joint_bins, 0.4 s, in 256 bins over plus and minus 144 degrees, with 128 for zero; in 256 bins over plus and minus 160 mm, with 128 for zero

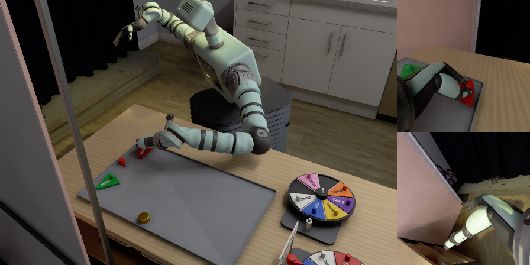R joints 4 91 57 140 -127 90 -67, 470 -287 211, 61 68 -42, 58 -74 -34, 81, tips 13 -10 103, 18 89 104, 3 90 105. L joints 36 78 -6 104 125 -61 40, 564 274 29, -13 -70 -71, -98 18 0, 0, tips 12 -30 104, 13 -49 105, 5 -37 59. Torso joints 90. Base. Camera 824 1358 881, -33 -74 -59, -91 42 -2

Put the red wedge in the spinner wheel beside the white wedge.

128 128 128 128 128 128 128 255 128 128 128 128 128 128 128 128 128 121 135 137 130 134 127 129 0 128 128 128 128 128 128 128 128 126 128 128 128 128
